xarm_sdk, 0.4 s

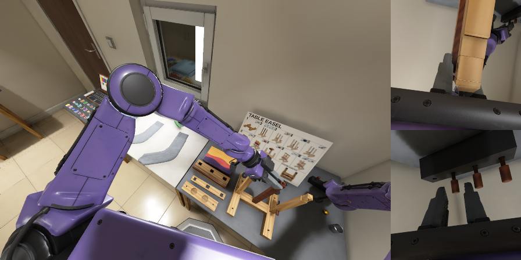R 497 -642 76, 52 -56 -65, 73 68 0, 28. L 343 -229 313, -25 -82 -51, 96 -30 1, 15. Base. Camera 125 17 787, 63 15 -77, 23 -97 0
right.set_servo_cartesian([497.4, -642.1, 76.2, 179.7, 49.6, 132.6])
right.set_gripper_position(253)
left.set_servo_cartesian([342.6, -228.6, 312.7, 179.0, 59.3, 71.9])
left.set_gripper_position(136)
base.move(0.0, 0.0, 0.0)

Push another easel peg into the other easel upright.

right.set_servo_cartesian([501.9, -646.5, 70.6, 180.2, 49.5, 133.5])
left.set_servo_cartesian([342.7, -228.9, 311.5, 178.6, 59.3, 71.5])
left.set_gripper_position(3)
base.move(0.1, 0.0, 0.0)
